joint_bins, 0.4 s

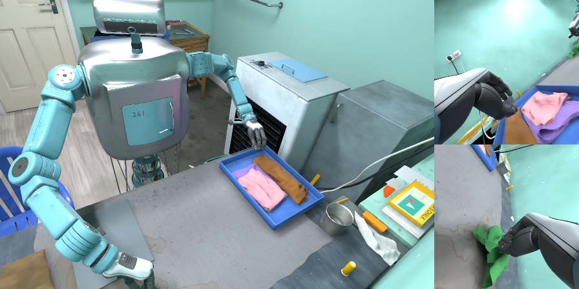R joints 63 33 -48 63 77 -50 -56, 675 -231 104, 36 -5 -93, 47 87 14, 0, tips 15 39 125, 21 48 125, 2 47 126. L joints -58 52 28 120 39 20 15, 365 404 118, 71 -20 -68, -67 12 -73, 22, tips 15 -28 124, 21 -65 125, 4 -65 125. Torso joints 306. Base. Camera 945 -253 814, -62 46 -64, 53 84 9

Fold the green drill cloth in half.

128 133 132 142 127 127 140 0 128 128 128 128 128 128 128 128 128 121 133 133 130 127 131 132 89 128 133 128 128 124 129 128 124 128 128 128 128 128
